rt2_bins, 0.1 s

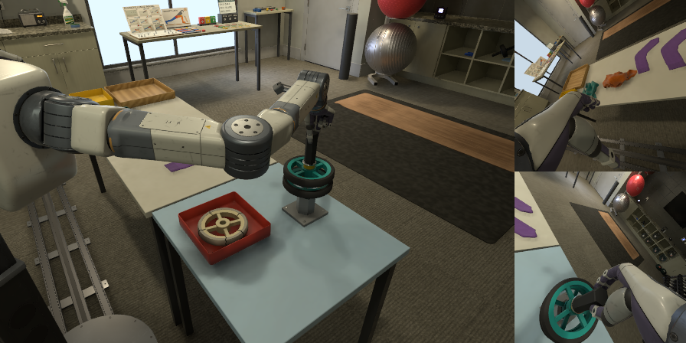R 591 -576 307, 0 0 -100, 100 -2 0, 27, tips 14 25 124, 24 67 125, 7 67 125, -10 41 57, -22 42 51. L 404 477 397, 0 0 -100, -100 0 0, 96, tips 15 12 123, 21 -106 124, 4 -106 125, -13 -107 122, -28 -104 102. Base. Camera -328 -791 765, 77 34 -54, 40 -92 0

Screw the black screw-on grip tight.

0 128 128 128 128 127 94 224 128 128 128 128 128 128 128 128 128 128 129 128 128 128 128 128 128 128 128 128 128 0 128 128 128 128 128 128 128 128 128 128 128 128 128 128 128 128 128 128
